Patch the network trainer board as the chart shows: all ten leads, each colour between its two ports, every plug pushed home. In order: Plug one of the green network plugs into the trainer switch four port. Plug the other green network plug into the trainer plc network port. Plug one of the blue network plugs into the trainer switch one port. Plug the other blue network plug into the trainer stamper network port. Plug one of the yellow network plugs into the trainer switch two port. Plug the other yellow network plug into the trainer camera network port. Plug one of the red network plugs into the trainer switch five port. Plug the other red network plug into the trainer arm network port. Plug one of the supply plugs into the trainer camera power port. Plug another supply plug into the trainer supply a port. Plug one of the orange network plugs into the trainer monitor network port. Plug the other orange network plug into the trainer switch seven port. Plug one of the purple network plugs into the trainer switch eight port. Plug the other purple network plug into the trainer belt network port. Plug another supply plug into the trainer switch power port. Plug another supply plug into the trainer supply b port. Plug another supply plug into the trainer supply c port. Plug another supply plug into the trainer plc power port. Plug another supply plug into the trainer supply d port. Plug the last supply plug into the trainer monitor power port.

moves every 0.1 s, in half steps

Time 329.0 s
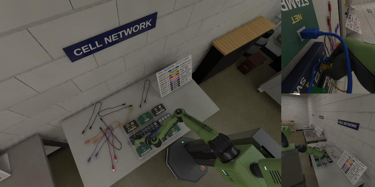C565 R495801286461569561416501446000t511538623i515561626m507545562r490543556e584759322

Rt508533484i508462480
hold
hold
R501510506
R500500502502502498500
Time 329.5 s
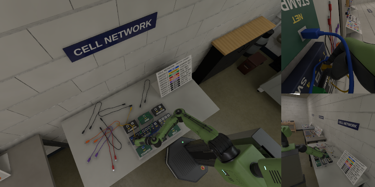C565 R495801286462569561416501446000t512538623i515561626m507545562r490543556e584759322

R500500500
R502500500
R502504500
R502506502
hold
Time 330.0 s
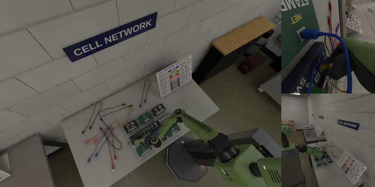C565 R494800285462569562416502446000t512538624i515561626m507545562r490543556e584760321

R502502502t507532484i508463481
Rt505524490i505471487m500500502r500499502
Rt503506497i502489495m500499505r500497506
Rt503494501i500502499m499499510r500498506
Rt502492501i499503499m499499506r500499506
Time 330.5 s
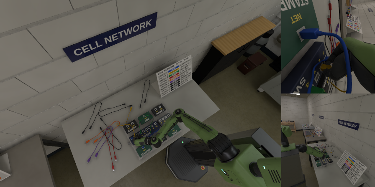C565 R494800286462569562416502446002t514536624i516562626m507544568r490541561e584760321

Rt502492501i499503499r500499505
Rt500496500m500500502
Rr500500502
Rm500500502
Rm500500502
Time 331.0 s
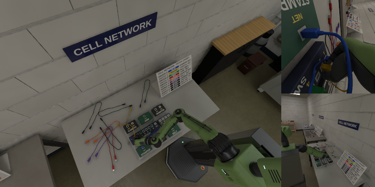C565 R495801286462569562416502446010t515529624i515564625m506543573r490540566e584760322

Ri500501501
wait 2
R503490490
R508476483502500500500
R506458478508500501500
R506444480514498501500i499501500
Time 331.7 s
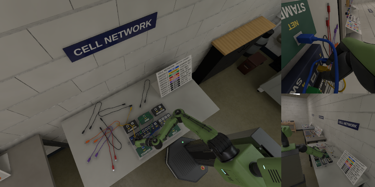C565 R496795283462567564416503446010t515529624i515564626m506543574r490540566e583760320

R504428482520496502500
R503418486524496500500t500496500i500504500
R503416492530494499500
R498426500535492495500
R489452511535488493500
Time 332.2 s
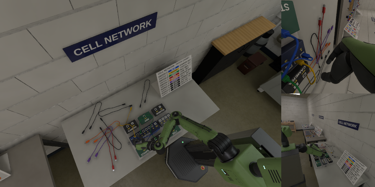C565 R496774280458551575419518444016t515525624i515568626m506543574r490540566e576760315

R480478518533486491500
R474494524533486491500
R472502523531484489500
R472502521531484489500
R472502521531484489500
